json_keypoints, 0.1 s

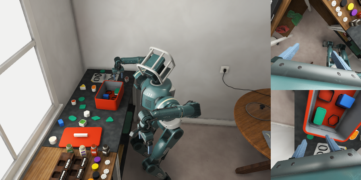R 159 -566 171, -1 -16 -99, 100 -5 0, 64. L 345 468 368, 0 0 -100, 0 -100 0, 110. Base. Camera 706 1232 1351, -31 -75 -58, -92 39 -2
{"right": {"points": [159.9, -546.2, 289.3, 117.1, -563.7, 170.8, 201.4, -567.7, 171.0]}, "left": {"points": [345.3, 468.4, 487.5, 345.4, 403.4, 367.5, 345.4, 533.4, 367.5]}, "base": [0.0, 0.0, 0.000]}

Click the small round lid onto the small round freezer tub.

{"right": {"points": [127.3, -569.7, 290.5, 92.0, -605.0, 173.5, 174.8, -588.5, 174.0]}, "left": {"points": [345.3, 468.2, 487.7, 345.4, 403.2, 367.7, 345.4, 533.2, 367.7]}}
